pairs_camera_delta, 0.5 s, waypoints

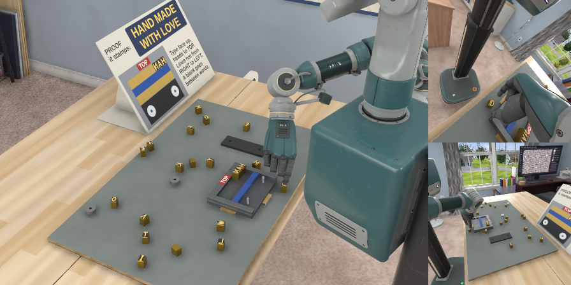R 175 78 1304, 1 81 58, -8 58 -81, 16, tips 15 25 124, 15 69 126, 6 44 74, -10 40 66, -22 39 60. Camera 885, 0 -82 -58

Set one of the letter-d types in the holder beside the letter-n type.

position x=+1 y=+25 z=+16 rotation rx=-0.1 ry=+0.5 rz=+0.4 thumb thumb_x=+0 thumb_y=+1 thumb_z=+0 index index_x=+0 index_y=+0 index_z=+0 middle middle_x=+0 middle_y=+0 middle_z=+0 ring ring_x=+0 ring_y=+0 ring_z=+0 little little_x=+0 little_y=+0 little_z=+0
